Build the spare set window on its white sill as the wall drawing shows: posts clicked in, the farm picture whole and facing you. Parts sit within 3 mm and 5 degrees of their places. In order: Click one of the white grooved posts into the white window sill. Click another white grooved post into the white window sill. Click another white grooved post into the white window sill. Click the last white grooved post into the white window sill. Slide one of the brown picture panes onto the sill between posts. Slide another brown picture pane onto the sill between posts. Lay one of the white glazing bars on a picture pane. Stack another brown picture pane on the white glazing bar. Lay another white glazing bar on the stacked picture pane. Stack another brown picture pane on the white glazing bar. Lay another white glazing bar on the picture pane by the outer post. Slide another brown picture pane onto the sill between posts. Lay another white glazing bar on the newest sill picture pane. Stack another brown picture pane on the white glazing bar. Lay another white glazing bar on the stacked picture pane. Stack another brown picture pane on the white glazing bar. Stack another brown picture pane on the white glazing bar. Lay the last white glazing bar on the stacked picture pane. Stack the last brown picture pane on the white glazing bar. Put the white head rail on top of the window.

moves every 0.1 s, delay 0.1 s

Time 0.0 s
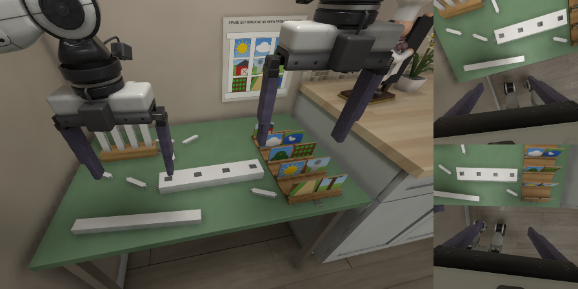C540 R539551316500600500600500506128e603497279 L462570314500600500600500506128e396515279 E496539

hold
R500497500 L500497500
R500491500e500491500 L500491500e500491500
R500483500e500482500 L500483500e500482500
R500477500e500478500 L500477500e500478500
R500474500e499478500 L500474500e501477500
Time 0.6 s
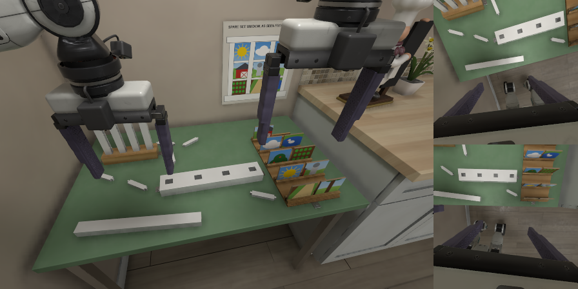C540 R539550316500600500600500506128e603496279 L462570314500600500600500506128e396515279 E496539

R500476500e499478500 L500476500e501478500
R500480500e500479500 L500480500e500480500
R500484500e501481500 L500484500e499481500
R500490500e501485501 L500490500e499486500
hold
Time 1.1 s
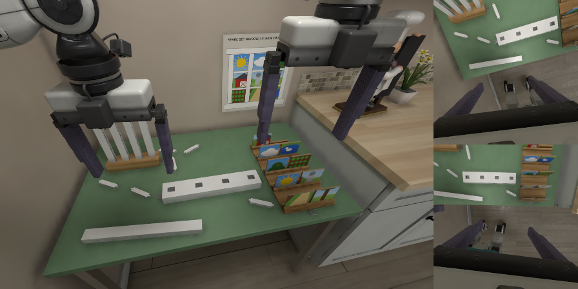C540 R539551316500600500600500506128e603497279 L462570314500600500600500506128e396515279 E496539

L500500500
hold
hold
hold
B501500497
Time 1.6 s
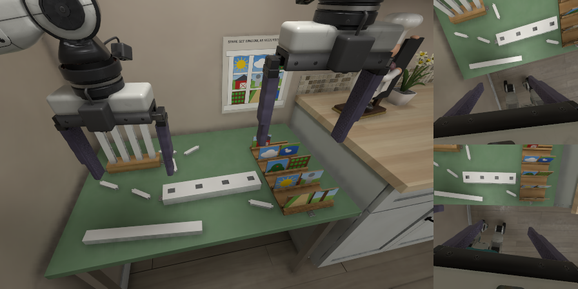C540 R539551316500600500600500506128e603497279 L462571314500600500600500506128e396515279 E496539

B503500488
B505500474
R501500500 B508500461
L502500500 B510499450
R501500500 B512499440
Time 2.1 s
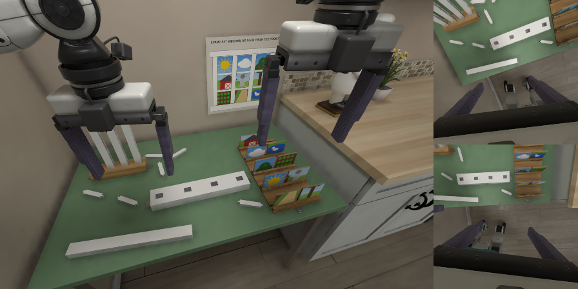C540 R539551316500600500600500506128e604497279 L462570314500600500600500506128e396515279 E496539

L501500501 B514499433
R501500500 B515499428
B516499426
B515499427
B514499430
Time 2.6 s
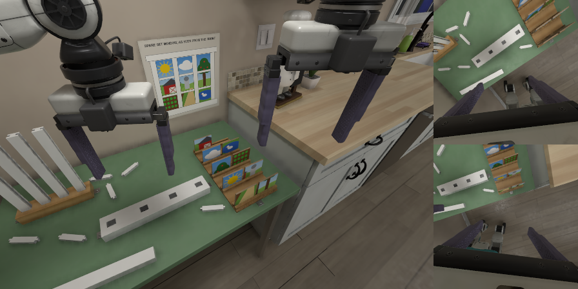C540 R539551316500600500600500506128e604497278 L462571314500600500600500506128e397515279 E496540

B513499435
B512500442
B510500452
B508500464
B505500477
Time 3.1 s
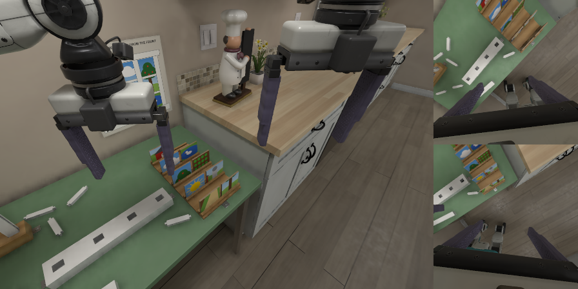C540 R539551316500600500600500506128e604497278 L462571314500600500600500506128e396515279 E496540

R499500500 L499500499
B506500507
B517500525
R498501502 L498501502 B529501542
L498502503 B539502554
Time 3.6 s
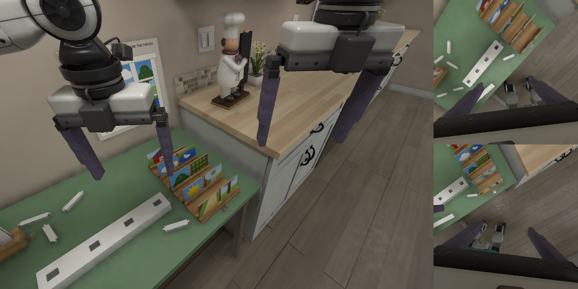C539 R539551316500600500600500506128e603497279 L461570314500600500600500506128e396515280 E496539

R498500502 B544502561
B545502563
B541502558
B533502547
L500499499 B522501531
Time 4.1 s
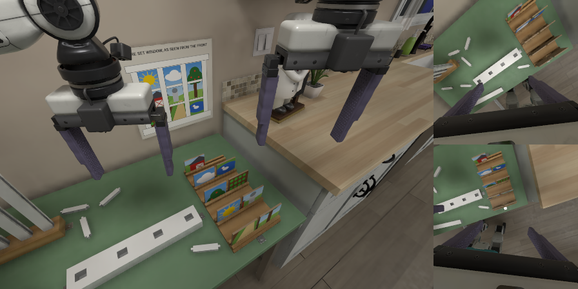C540 R539551316500600499600500506128e603497278 L461571314500600500600500506128e396515278 E496540

B509500514
R502499497 L502498498
hold
hold
hold
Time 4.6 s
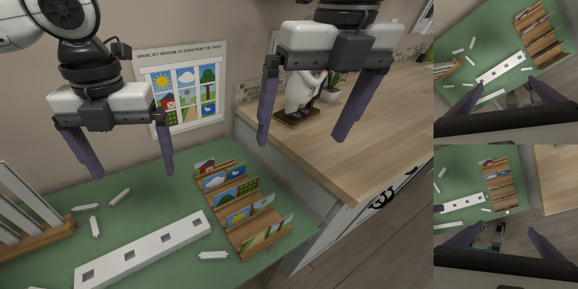C540 R539551316500600500600500506128e603497279 L462570314500600500600500506128e396515279 E496539

hold
R501500500
L500500500
hold
hold
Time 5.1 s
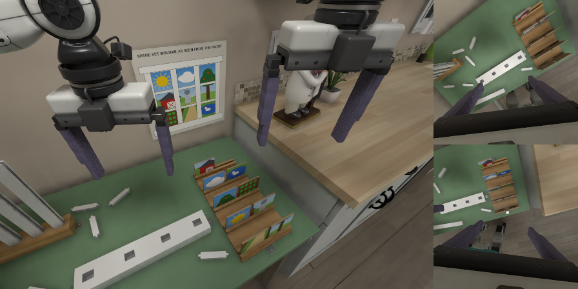C540 R539551316500600500600500506128e603497279 L462570314500600500600500506128e396515279 E496539

E501501
E516508
E544521
E575536
E593544
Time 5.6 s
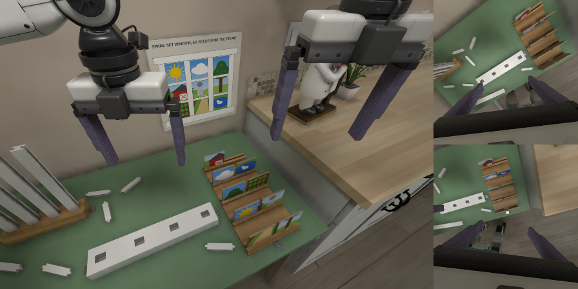C544 R552550310500600500600500491128e610495264 L475569320500600500600500491128e405514295 E505544

E590543
E566532
hold
hold
hold
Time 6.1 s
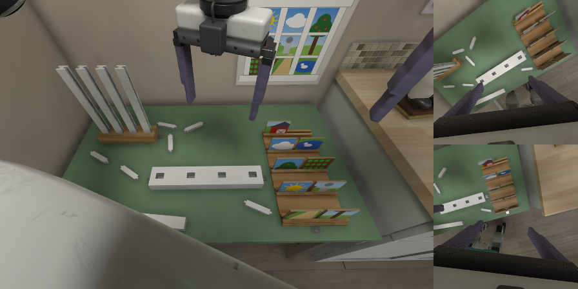C553 R575547291500600500591500459128e615492229 L506566326500600500591500459128e431511325 E524553

hold
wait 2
L500500500501501500460
L502503503503503499460
L504507506506506498460
L506511509510509497460
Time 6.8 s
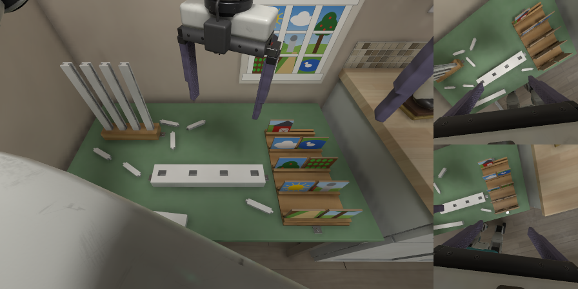C553 R575547291500600500591500459128e615492228 L507567327501600503590500456113e431511326 E524553

L507513511513511497460
L508513511514513497461
L508512511513513497500
L508512511513513497500
L509512511513514497500
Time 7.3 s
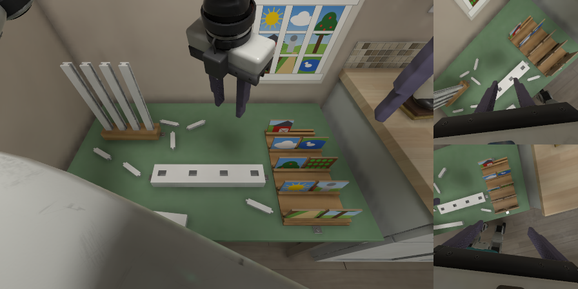C553 R575547291500600500591500459128e615492228 L511574333510596526578509438045e429514326 E524553

L509511511513514497500
L509510511513513496500
L509510511513513496500
L509511511513514496500e490508499
L509510512513514496500
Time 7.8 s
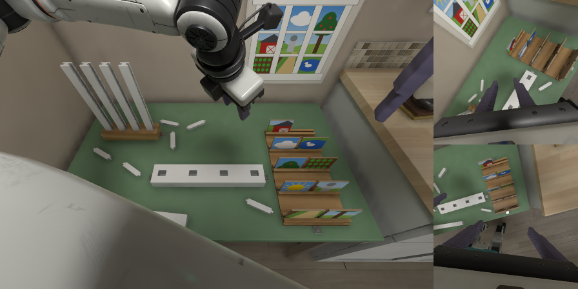C553 R575547291500600500591500459128e615492228 L516580339525586544560522423045e425519326 E524553

L509510511512514496500
L509510510512514496500
L509509510512514496500
L508508509512515496500
L507508508512515497500
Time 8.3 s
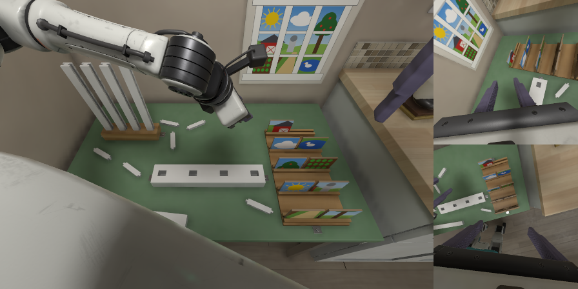C553 R575547291500600500591500459128e615492228 L521585345544572553540537416045e417526325 E524553

L506508506512514497500
L506507505512514497500
L507505504512515497500
L506505503512515498500
L505504501512515498500
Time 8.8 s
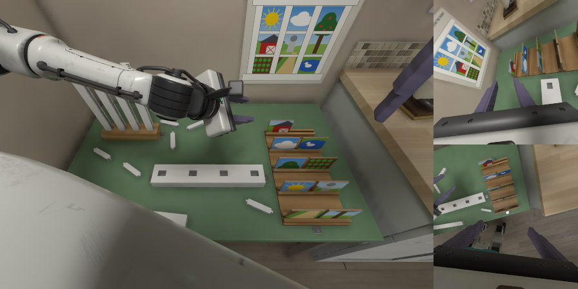C553 R575547291500600500591500459128e615492228 L525589347563557553519555418045e409534322 E524553

L505504500512515498500e488506493
L505503500512515498500
L504502499511514499500
L502501499506508500500
hold
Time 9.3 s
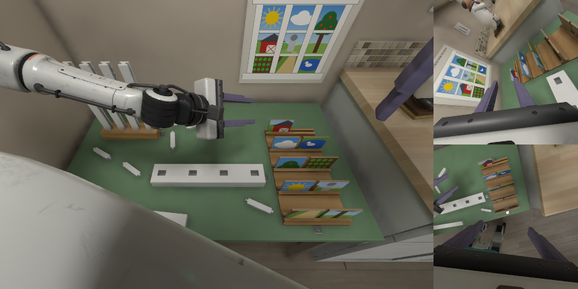C553 R575546291500600500591500459128e615492228 L527590347577545545500571429045e404536318 E524553

hold
hold
L501501500505507500500
L501502499510513500500
L499503498511515500500
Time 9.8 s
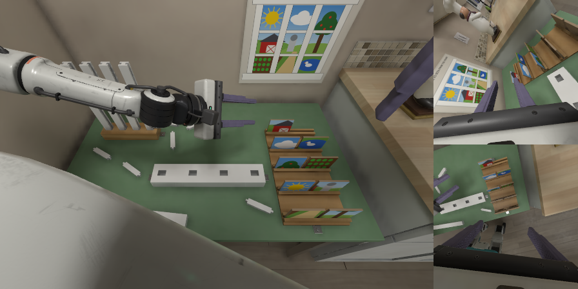C553 R575546291500600500591500459128e615492228 L527591347582542540493576436045e402537317 E524553

L498502497511515501500
L496502497511515502500
L494502498511516502500
L491501498511516502500
L489500497511515502500
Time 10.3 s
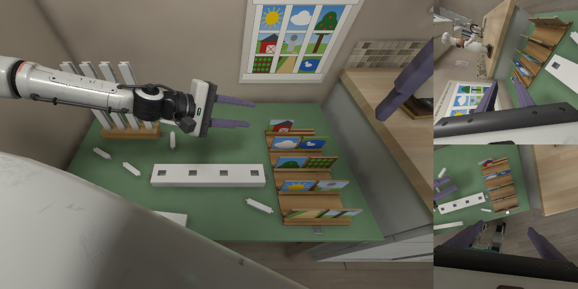C553 R575546291500600500591500459128e615492228 L525592346590538523474587458045e397537314 E524553

L488499497511515503500
L487499496511516503500
L486498496511516503500
L484497496510515503500
L483496496510515503500
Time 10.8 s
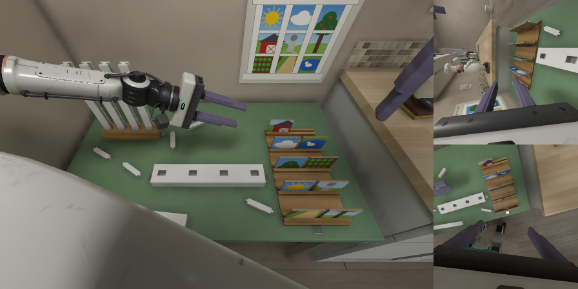C553 R575546291500600500591500459128e615492228 L517591344592540504461591487045e393535310 E524553

L483496496510516504500
L483496495510516504500
L483496495510515505500
L483497495510515505500
L484497495510515506500
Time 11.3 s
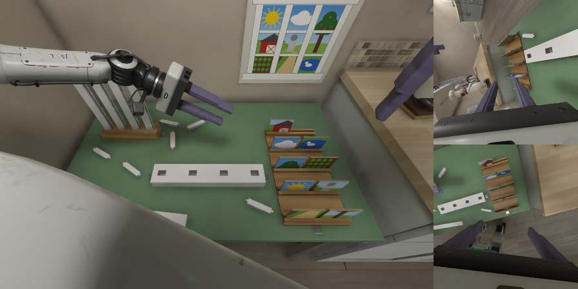C553 R575546291500600500591500459128e615492228 L507589341587548486454587517045e391533309 E524553

L484497496510515506500
L484498496510515507500
L484499497510514508500
L484499497510514508500
L483499499510514508500
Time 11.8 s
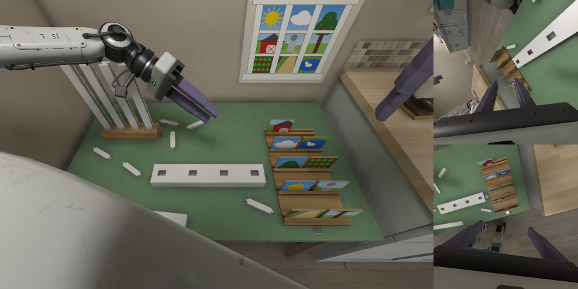C553 R575546291500600500591500459128e615492228 L498588339573563475452575546045e392529309 E524553

L483499500510514509500
L482499500510513509500
L481499501510513509500
L480499501510513510500
L480500501511513510500
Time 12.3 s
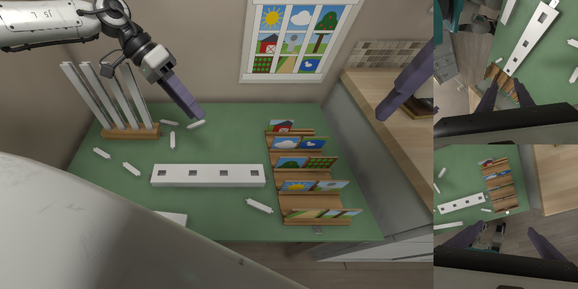C553 R575546291500600500591500459128e615492228 L488587340554579473456555571045e394525310 E524553

L480500501511513509500
L478499502510513509500
L477499502510513510500
L477499502510513510500
L477499503510513510500
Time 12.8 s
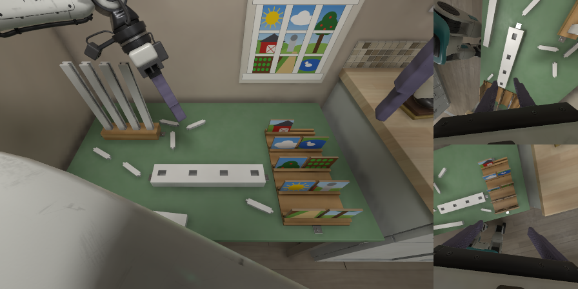C553 R575546291500600500591500459128e615492228 L476587341533592479468532589045e393523310 E524553

L477499504509514510500
L477499505509513510500e501491499
L477498506509513510500e499493498
L481498506508511509500e500495499
L485500506506508507500e499499499
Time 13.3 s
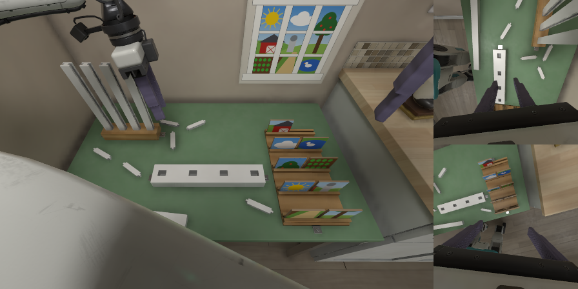C553 R575547291500600500591500459128e615492228 L464586344512599491488511599045e393520309 E524553

L489502509503504504500e501501501
L491506514501502502500e503501503
L489512525502503502500e507499506
L485517536503503503500
L481519543503504504500
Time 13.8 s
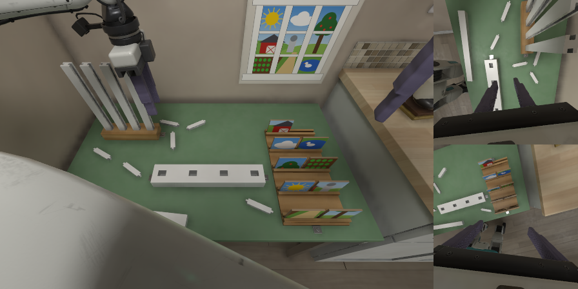C553 R575547291500600500591500459128e615492228 L457591355506600495494506600045e395520311 E524553

L480520545503504503500
L482518542504504503500
L484515535504503503500
L489510525503502502500
L494506515
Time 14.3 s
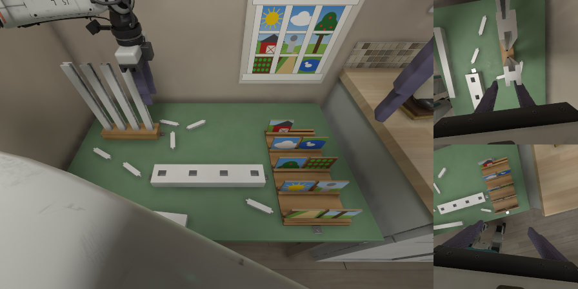C553 R575547291500600500591500459128e615492228 L448600375500600499500501600045e402522317 E524553

L498503507
hold
hold
hold
hold
hold
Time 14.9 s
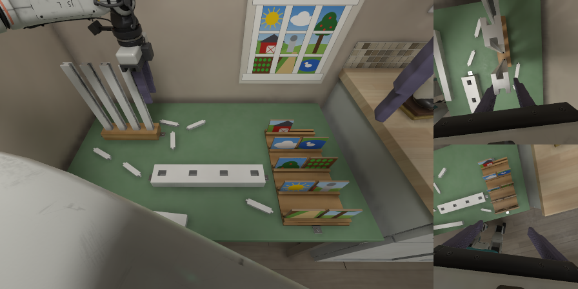C553 R575547291500600500591500459128e615492228 L447600377500600500500500600045e403523317 E524553

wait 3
L494501500
L487502501500501500500
L480502501
L478503500500501500500
L482502500
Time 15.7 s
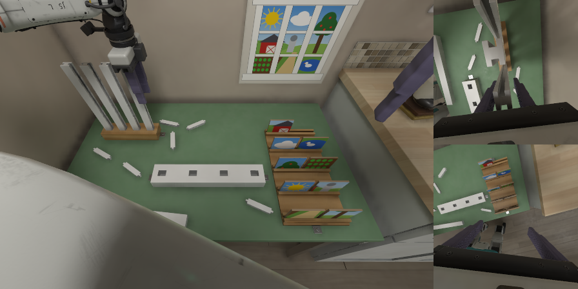C553 R575547291500600500591500459128e615492228 L440601377500600500502500600045e399524315 E524553

L488502500
L494501500
L498500500
hold
L500500501500500500460
L500500501500500500460
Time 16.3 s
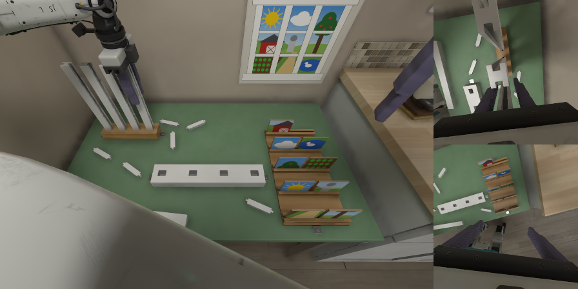C553 R575547291500600500591500459128e615492228 L436602377500600500502500600045e397525314 E524553

L500500500500500500460
hold
L500500500500500500476
L500500500
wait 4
L500493500
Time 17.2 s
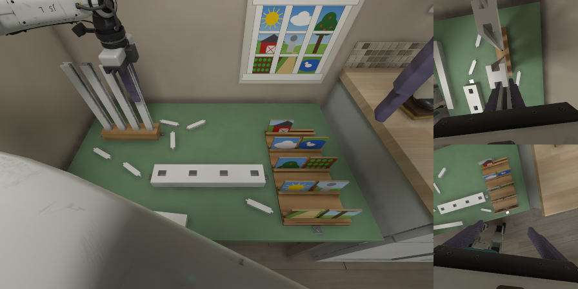C553 R575547291500600500591500459128e615492228 L436602377500600500502500600019e397525314 E524553

L500485500
L500475500
L501469499
L505473497
L512481494
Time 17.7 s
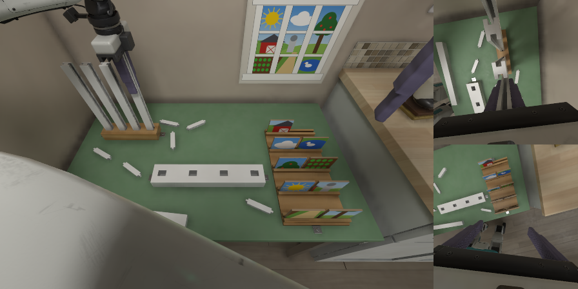C553 R575547291500600500591500459128e615492228 L437590377501600500502500600019e397521313 E524553

L525489487
L538493481e508491504
L545496477e511490506
L548498476e514492508
L548501476e517494510
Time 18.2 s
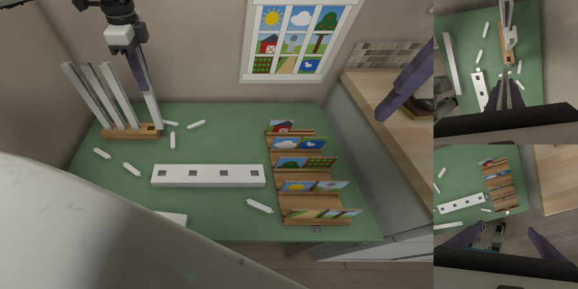C553 R575547291500600500591500459128e615492228 L455586368500600500502500600019e402517315 E524553

L548502475e520494511
L548502475e522493511
L547502476e525492511
L547501476
L548501476
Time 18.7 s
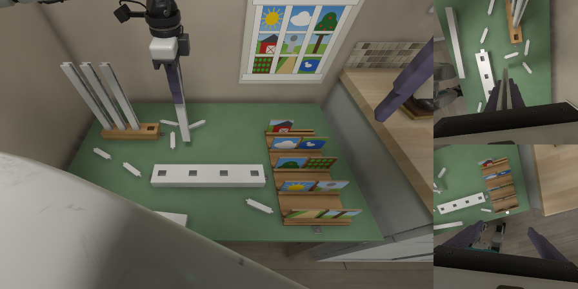C553 R575547291500600500591500459128e615492228 L481587354500600500502500600019e416513322 E524553

L548502476500499500500
L548502475
L548501476500500499500
L548502476e540494505
L547503476e543495503
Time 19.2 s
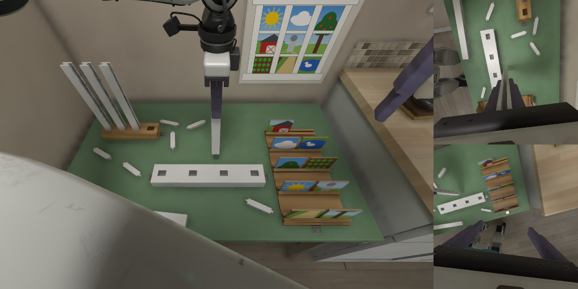C553 R575547291500600500591500459128e615492228 L507588340500600500501500600019e437510326 E524553

L547502476e543497501
L545503477e541500499
L540504480e538501497
L530506485
L520507490
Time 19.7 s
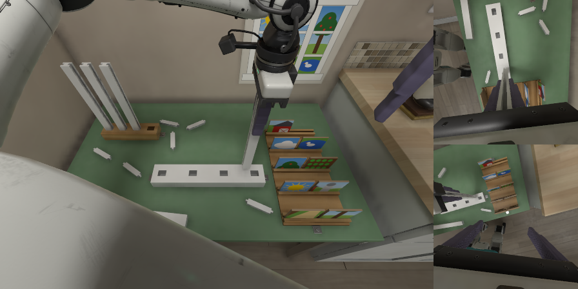C553 R575547291500600500591500459128e615492228 L531590328499600500501500600019e458510325 E524553

L510508495
L503509499
hold
L499502500
hold
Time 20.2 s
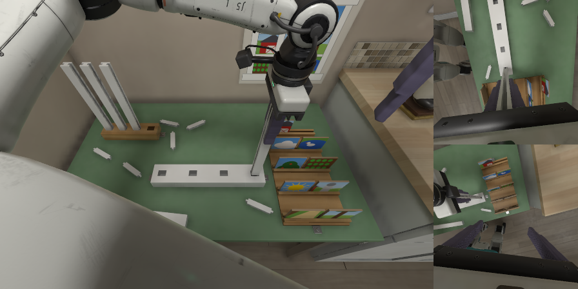C553 R575547291500600500591500459128e615492228 L535594326500600500501500600019e461512325 E524553

hold
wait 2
L500501501500499500500
L500503501
L500504500
L500505500
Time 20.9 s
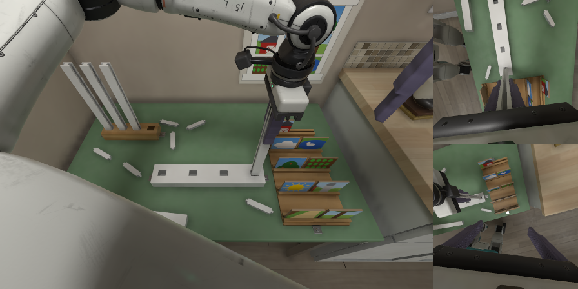C553 R575547291500600500591500459128e615492228 L535595326500600500500500600019e461513325 E524553

L500505500
L500505500
L500505500
L500506500
L500506500
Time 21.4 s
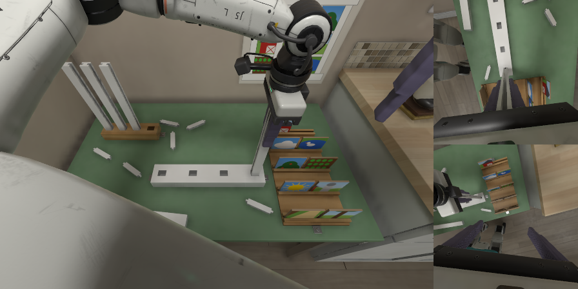C553 R575547291500600500591500459128e615492228 L535597326500600500500500600019e461514326 E524553

L500505500
L500505500
L500505500
L500505500
L500505500
